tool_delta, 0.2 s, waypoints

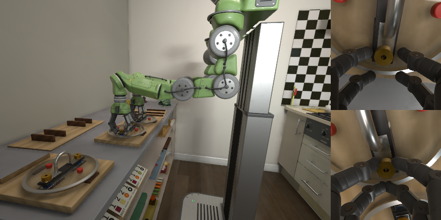R -177 285 1004, 0 100 1, 90 0 -43, 12, tips 18 -14 145, 18 14 145, -18 4 146, -18 -5 146. L -217 284 766, 0 100 -1, 100 0 -9, 30, tips 18 22 146, 18 -25 146, -18 -22 147, -18 21 147. Base. Camera 344, 1 22 98, 100 -3 0

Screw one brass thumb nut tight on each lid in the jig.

R498500499500500501488t500529483i500459472m500457463r500543465 L498501501500500483497t500498500i500502500m500503500r500497500 B500500500
